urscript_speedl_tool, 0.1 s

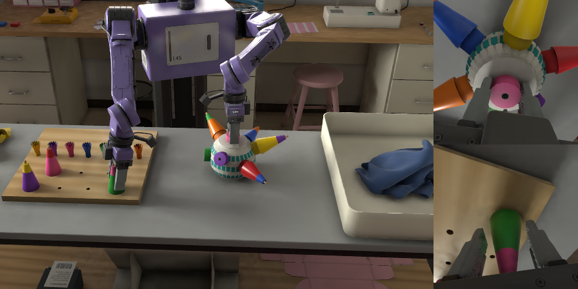R -289 885 1214, -19 98 -8, 43 1 -90, 56. L 52 808 1336, -1 100 0, 8 0 -100, 40. Base. Camera 940, 0 53 85, 100 0 0

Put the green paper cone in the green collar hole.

speedl(in_tool([0.000, 0.000, 0.000, 0.00, 0.00, 0.00]), a=5) # right
rq_move(104) # right
speedl(in_tool([0.000, 0.000, 0.000, 0.00, 0.00, 0.00]), a=5) # left
rq_move(167) # left
set_base([0.000, 0.000, 0.00])
